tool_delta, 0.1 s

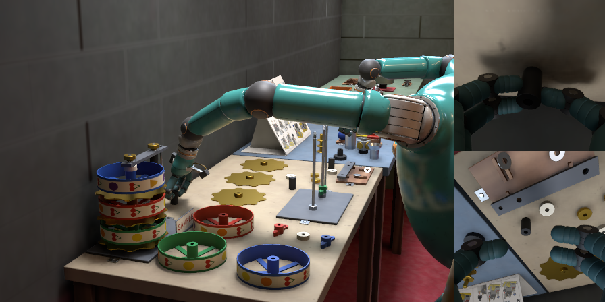R 422 454 2035, -20 96 17, -68 0 -74, 40, tips 0 -29 129, 12 28 131, -12 28 131. L -166 573 1730, -29 93 22, -43 8 -90, 14, tips 0 17 129, 12 -14 131, -12 -12 130. Base. Camera 597, 0 24 97, 100 1 0

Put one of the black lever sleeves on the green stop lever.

R500500500500500500499t500501500i500500500m500500500 L500500500500500500487t500494498i500506498m500503498
